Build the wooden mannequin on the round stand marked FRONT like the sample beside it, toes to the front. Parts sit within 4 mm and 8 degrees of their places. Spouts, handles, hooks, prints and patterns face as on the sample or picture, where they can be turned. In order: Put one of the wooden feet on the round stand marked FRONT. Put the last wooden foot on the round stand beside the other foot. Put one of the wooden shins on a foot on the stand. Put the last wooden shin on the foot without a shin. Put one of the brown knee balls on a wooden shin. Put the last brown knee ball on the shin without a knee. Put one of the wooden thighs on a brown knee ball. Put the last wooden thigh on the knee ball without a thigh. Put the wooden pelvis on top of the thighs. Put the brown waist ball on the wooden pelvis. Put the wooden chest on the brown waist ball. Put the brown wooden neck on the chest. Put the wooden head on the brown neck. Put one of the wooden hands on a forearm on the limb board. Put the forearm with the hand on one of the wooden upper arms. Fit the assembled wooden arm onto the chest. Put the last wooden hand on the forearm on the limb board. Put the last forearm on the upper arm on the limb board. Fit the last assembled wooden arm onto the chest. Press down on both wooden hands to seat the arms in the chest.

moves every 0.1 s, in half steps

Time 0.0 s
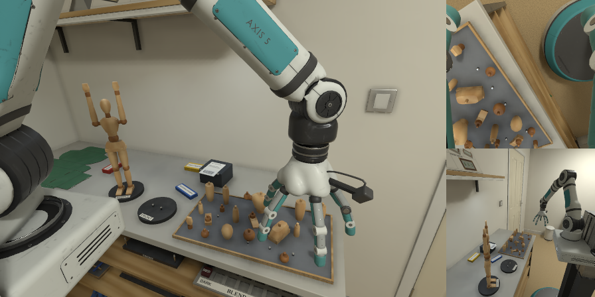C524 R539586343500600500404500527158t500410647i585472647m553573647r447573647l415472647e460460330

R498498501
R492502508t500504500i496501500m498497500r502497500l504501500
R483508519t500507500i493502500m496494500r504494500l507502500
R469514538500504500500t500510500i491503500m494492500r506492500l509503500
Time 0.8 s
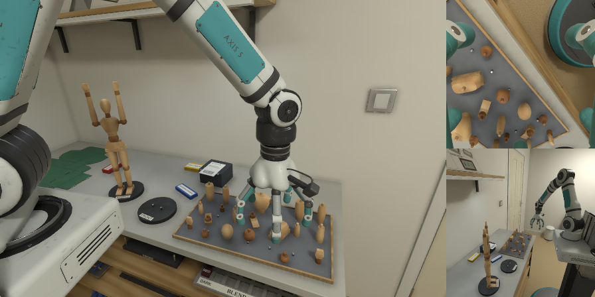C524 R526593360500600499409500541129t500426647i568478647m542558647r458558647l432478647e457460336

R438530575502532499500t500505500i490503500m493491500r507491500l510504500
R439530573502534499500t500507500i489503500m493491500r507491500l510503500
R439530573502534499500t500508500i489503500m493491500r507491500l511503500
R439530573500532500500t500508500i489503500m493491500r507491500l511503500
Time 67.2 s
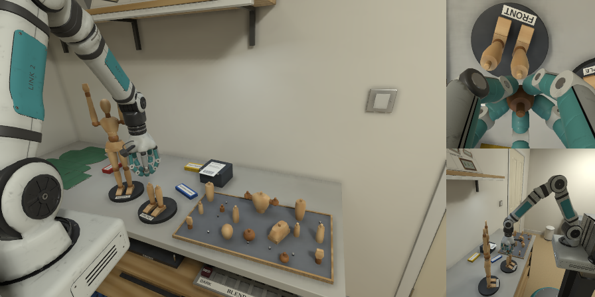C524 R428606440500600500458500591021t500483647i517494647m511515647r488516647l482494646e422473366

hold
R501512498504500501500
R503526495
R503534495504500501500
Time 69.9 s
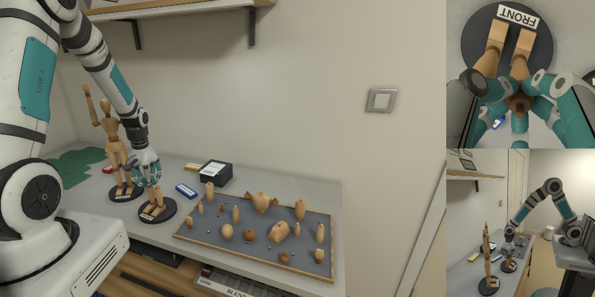C524 R428618440500600503458497591020t500483646i516495646m510515646r488516646l482494646e422477372

hold
Rt500511495i486505492m492487492r510488492l513504493
hold
R501496498t500508496i489504494m493490494r508491494l510503495
Rt500503498i496501498m497496498r503497498l504501498
Rt500500499i500500499m500500499r500499500l500500499
Rt500500499r499500500l500500499
Rt500500499i500500499m500500499l500500499
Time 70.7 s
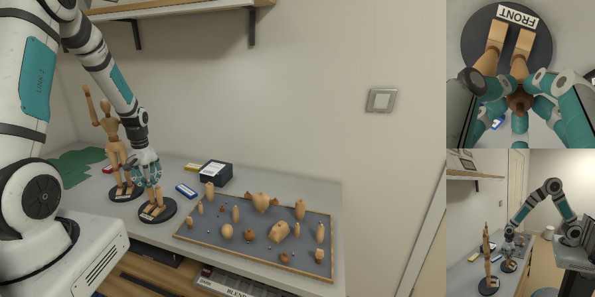C524 R428617440500600503458497591023t500481647i517494647m511516647r487517647l481494646e422477372

Rt500499500i500500499m500501500r500501500l499500500
Rt500497500i502499500m501502500r499502499l498499500
Rt500493500i507498500m504505500r497505499l494498500
Rr497505499
Rt500496500m503503500r498503500l496499500
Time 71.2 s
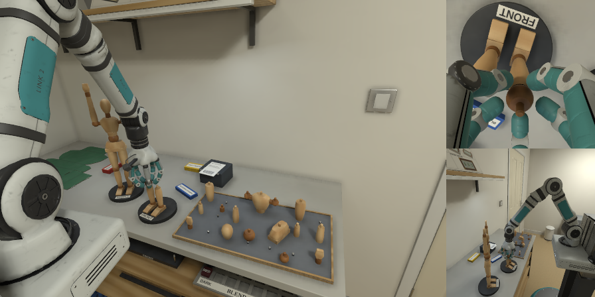C524 R428617440500600503458497591034t500475646i522492646m513520646r484521646l476492646e422477372

Rt500499500r500501500l500500501
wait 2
Rr501499501
hold
R503498497
hold
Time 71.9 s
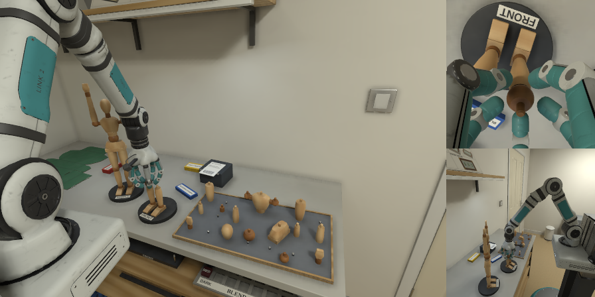C524 R428617440500600503458497591036t500474646i525492646m515521646r485521647l476492647e422477372

hold
hold
R501480498t500498500i502500500m502502500r499502500l498499500
R505460495
R519448486500502500500
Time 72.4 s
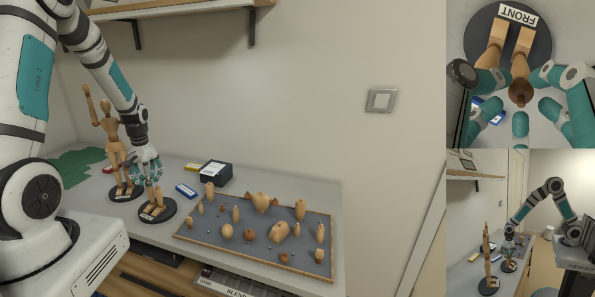C524 R428613440500600503458497591038t500473646i526492646m516522646r484522647l475492647e422475369

R539452475500506500500
R563472459500510500500l499500500
R582496450500512500500
R591514446500514500500
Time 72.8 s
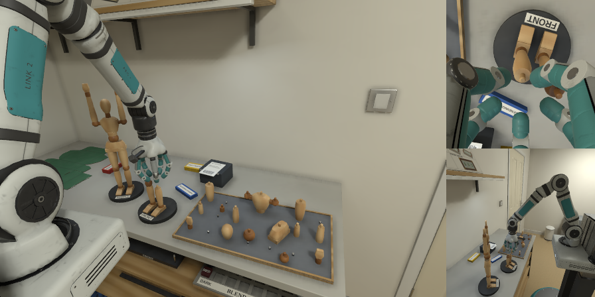C524 R440608432500600503464497593040t500472646i527492646m517523646r484523647l474491647e426471362

R591520446500514500500
R590522444498516501500
R592522443498518499500
R592524443499518498500
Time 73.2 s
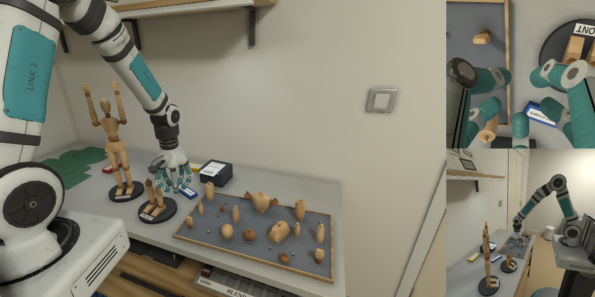C524 R457612423499600502474497596040t500472646i527492646m517523646r484523647l473491647e434471360

R590524444499518498500
R590524444498520499500
R590522444498520499500
R593522445499520498500
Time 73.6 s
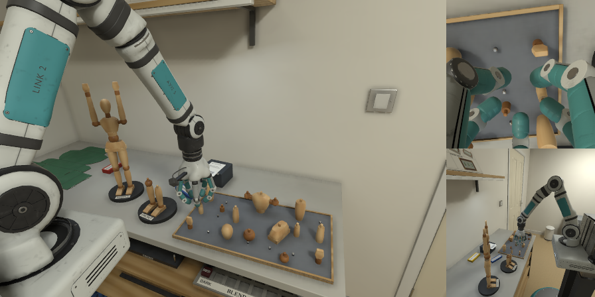C524 R479618410500600502489498599040t500472646i527492646m517523646r484523647l473491647e444474359

R593522445499520498500
R590524444500520500500
R590524444498520501500
R591522446498520499500
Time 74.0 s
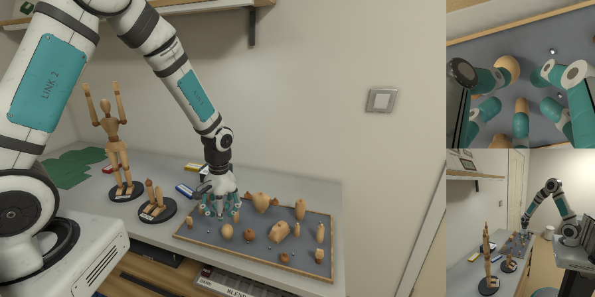C524 R499623398499600501504499600040t500472646i527492646m517523646r484523647l473491647e455478357

R591522446499518498500
R588524444499516498500
R588524444499516498500
R588522444498516499500
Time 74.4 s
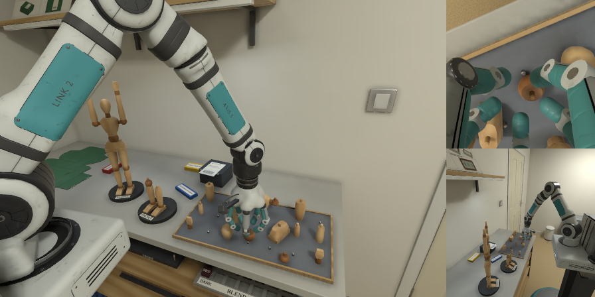C524 R518628387500600501517499599040t500472646i527492646m517523646r484523647l473491647e467484354

R589522446498514501500
R584520450500512500500
R574518454499510498500
R554514464
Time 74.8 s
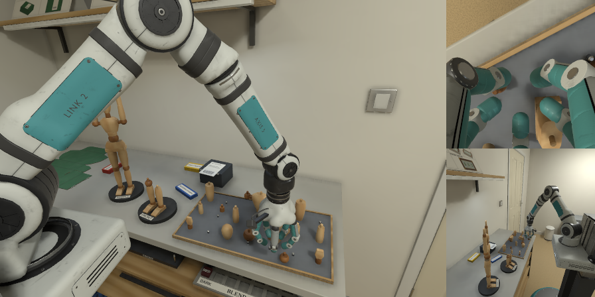C524 R537633376499600500526500597040t500472646i527492646m517523646r484523647l473491647e478491350

R535508476499502498500
R516502489
R503498497
hold
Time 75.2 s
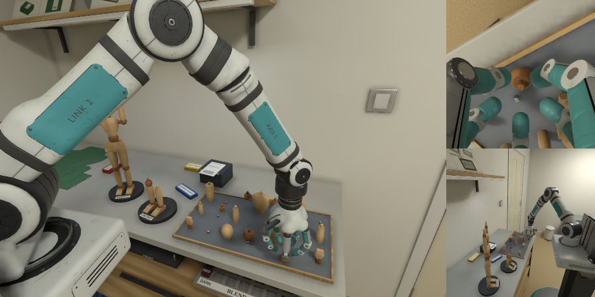C524 R542635373500600500527500596040t500472646i527492646m517523646r484523647l473491647e481494349

hold
hold
hold
R494498500
hold
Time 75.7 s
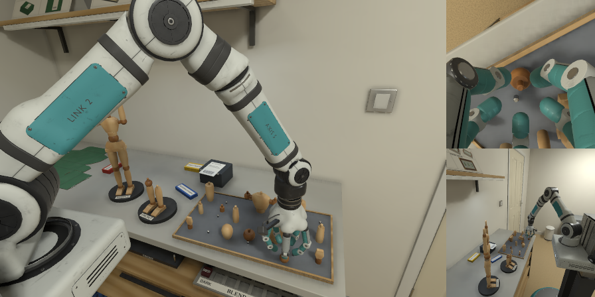C524 R541635374500600500527500596040t500472646i527492646m517523646r484523647l473491647e481493349

hold
hold
R500510500
R500522500
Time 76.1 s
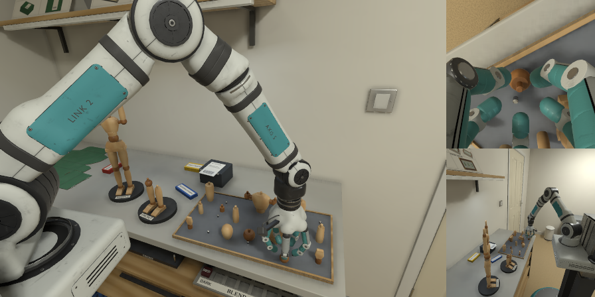C524 R541636374500600500527500596040t500472646i527492646m517523646r484523647l473491647e481494349

R498532499
R498534499
R499528498
R498520499
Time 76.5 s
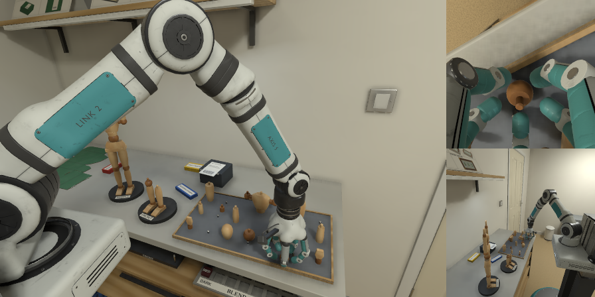C524 R541642374500600500527500596040t500472646i527492646m517523646r484523647l473491647e484498350

R498510499
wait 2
Rt500501500i499500500m499499500r500498500l502501500
Rt500505500i496501500m497496500r502496500l505502500
hold
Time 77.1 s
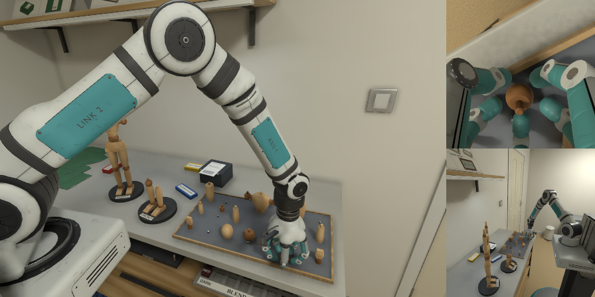C524 R541644374500600500527500596038t500473647i526492646m516522647r485521647l475492647e485499351

Rt500499500i496501500m497496500r503496500l506502500
Rt500499499i496501500m497496500r503496500l506502499
Ri496501500m497496500r503496500l506502499
Ri496501500m497496500r503496500l505502500
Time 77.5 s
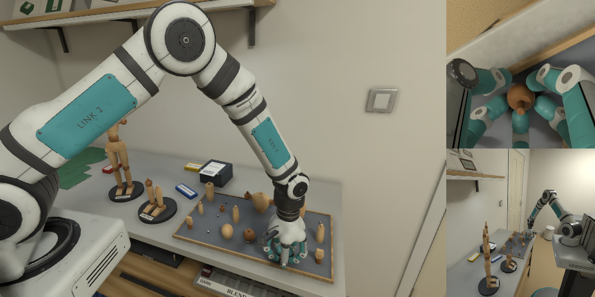C524 R541644374500600500527500596030t500473646i521493646m512517647r488517647l481494646e485499351

Ri496502500m497496500r503496500l505501500
Ri500501500m500500499r502497500l499500500
Rt500504498i493502496m496494496r504494496l507502496
Rt500509496i487504492m492489492r508489492l514505492
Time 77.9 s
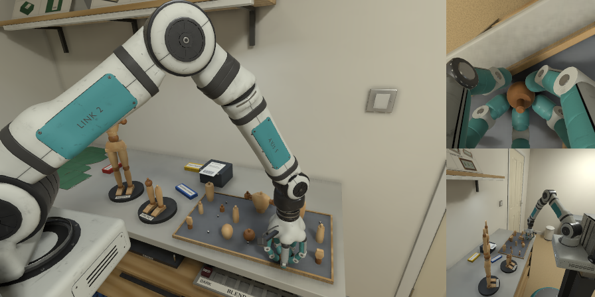C524 R541644374500600500527500596027t500473646i520493647m511516646r490514647l482494647e485499351

Rt500513494i482506489m489485489r511486488l519506488
Rm491487492r510488491l518507489
Ri483508490m492489493r509489492
R498494501t500507497m491489493l518509489
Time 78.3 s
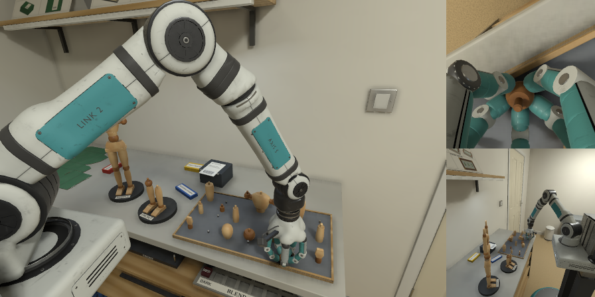C524 R541644374500600500527500596019t500478644i519492646m510513645r491512645l484493646e485499351

R498482499m491488492
R494464502i482508490
R478446510l517508489
R458436522
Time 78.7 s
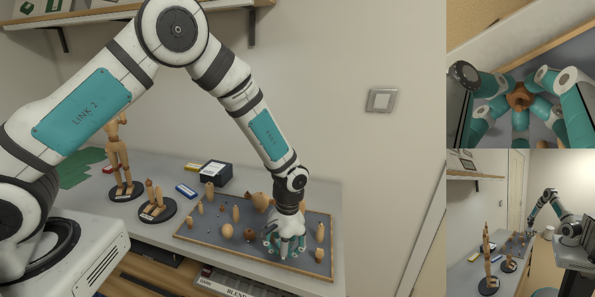C524 R540637375500600500527500596019t500478644i519493646m510513645r491512645l484494646e481495350

R434442537500498500500
R418456548
R409468552
R407472553501498502500t500506497i482509489
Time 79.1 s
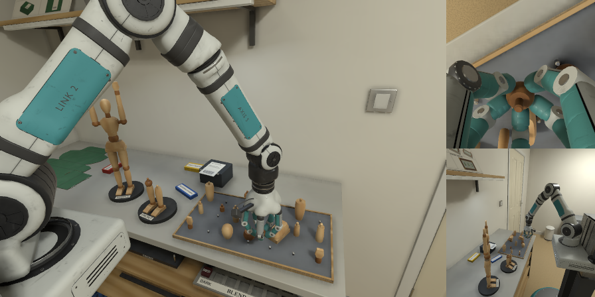C524 R526628383501600500526500597019t500478644i519493646m510513645r491512645l484494646e469484353

R407474553l518509488
R407476553500498500500
R407476553500498500500l517509489
R407476553
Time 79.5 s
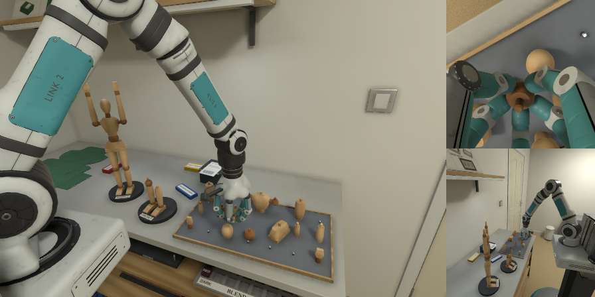C524 R504623396501600500524500597019t500478644i519493646m510513645r491512645l484494646e457478357

R409474552501498502500t500505498
R409474552501496502500
R409476552i482509489
R409476552
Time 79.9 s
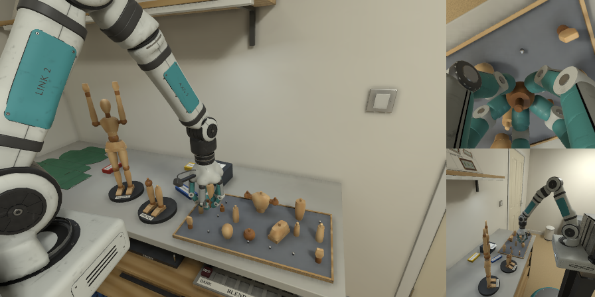C524 R484618407501600500523500597019t500478644i519493646m510513645r491512645l484494646e446474359

R409476552501498502500
R409474552l517510488
R409476552502498501500
R409474552502498501500
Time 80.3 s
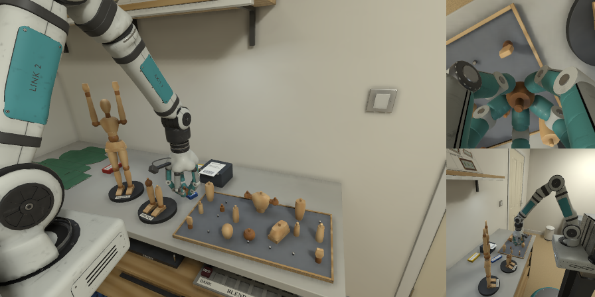C524 R464613419501600500522500598019t500478644i519493646m510513645r491512645l484494646e436472360

R409474552501498502500m491487491r508489492
R411476552i482510488l517509489
R416478548501498502500
R427480543
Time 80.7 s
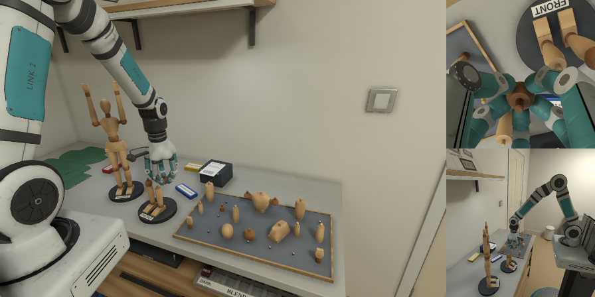C524 R445608430500600500520500598020t500478644i519494646m509514645r491512645l484494646e428471362

R448484531i482509489
R467490517
R485494506r509489492
Ri482510489
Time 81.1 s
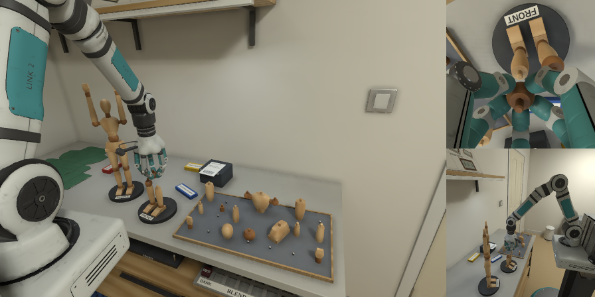C524 R437606435500600500520500598020t500478644i519494646m509514645r491512645l484494646e425472363

Rl517510488
hold
hold
hold
R503498497t500504498
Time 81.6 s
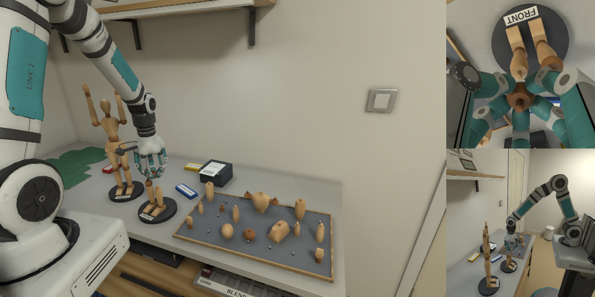C524 R437606435500600500520500598020t500479644i519494646m509514645r491513645l484495646e425472363

R505498496
hold
Ri482510488
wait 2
R504506499496500499500
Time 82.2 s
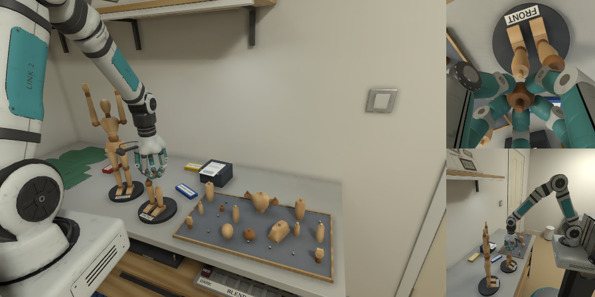C524 R437606435500600500520500598020t500478644i519494646m509514645r491513645l484495646e425472363

R504516501494500500500l517510488
R505532503492500500500
R504540501494500500500
R501530498
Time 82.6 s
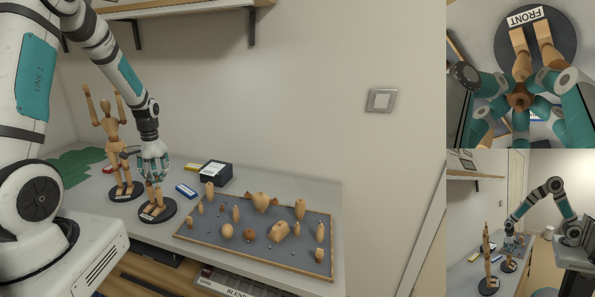C524 R438612436500600494520505598020t500478644i519494646m509514645r491513645l484495646e426475370

R501514498i482511488
R501504498500500500500
R501504498
R501504498
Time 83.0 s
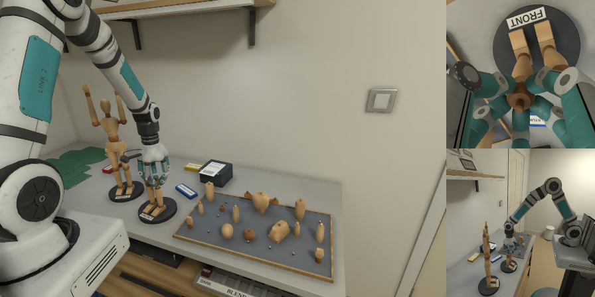C524 R438614435500600494520506598020t500479644i519494646m509514645r491513645l484495646e426476371

R501506498r508489493l517511488
R501506498
R501506498
R501506498t500503499
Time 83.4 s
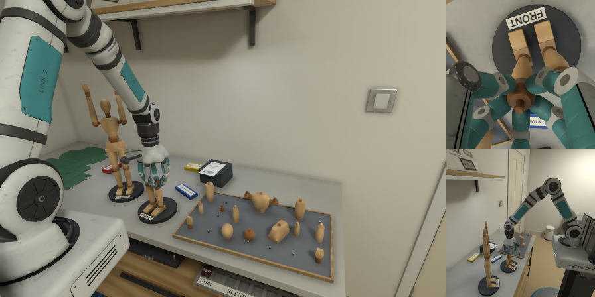C524 R438615435500600494520506598020t500479644i519494646m509514645r491513646l484495646e426477372

hold
Rr509489492
hold
Rt500504498i480511487m490484489r510488491l519511486
R501510496t500505497i479511486m489483488r510487490l520512485
R500516494
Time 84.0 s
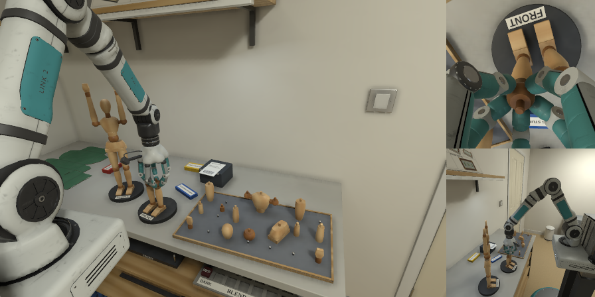C524 R438616436500600494520506598020t500479644i519495646m509514645r491513645l484495646e426477373

R500520494m490484489
R500522492t500504498l519512486
hold
Rr509487492
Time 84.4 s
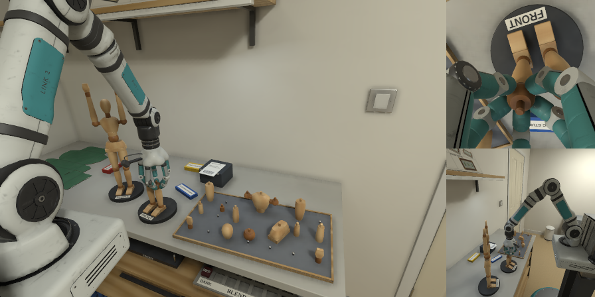C524 R438618435500600494520505598020t500479643i519495645m509514645r491513645l484496645e427478374

Rt500508496i480505489r510484489l520505488
hold
R500510494i480506489
R501504496r511486489l519508488
R501498496
R501496498
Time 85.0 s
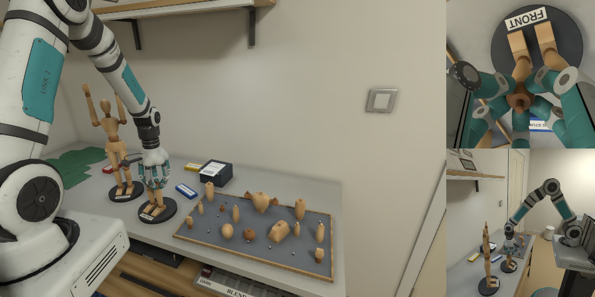C524 R438618435500600494520506598019t500479644i519493646m509514645r491512645l484494646e427478373

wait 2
Rt500506497i485506492m492488493r508489493l515506492
Rt500502499i495502498m497496498r503496498l505502498
Rt500499500i501500500m500500499r500501500l499500500
Rm500500499
Rm500500499r500500499
Rt500499499i500500499m500500499r500500499l500500499
Rt500499500
Rt500499500
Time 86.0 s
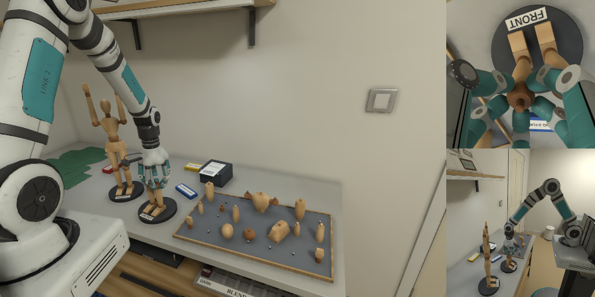C524 R438618435500600494520506598024t500477644i521493646m511516645r490514645l482494646e427478373

hold
Rt500501500
Rt500502500
R501496498t500501500i502499500m501501500r498501500l498499500
R501480498t500496501i506498500m505506501r495506500l493498500
R504462499t500493502i507498501m507509502r492510501l490497501
R517452501m506507502
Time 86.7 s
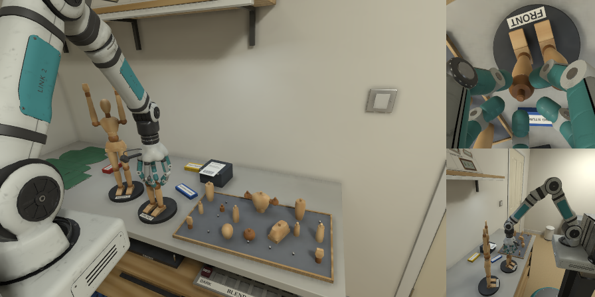C524 R438613436500600494520506598037t500472645i527491646m515522646r485520645l475491646e426476371

R538454508502498501500m503504501
R565476517502496501500t500499501i501500500
R586502524502494499500r500501501
R595520527504494499500
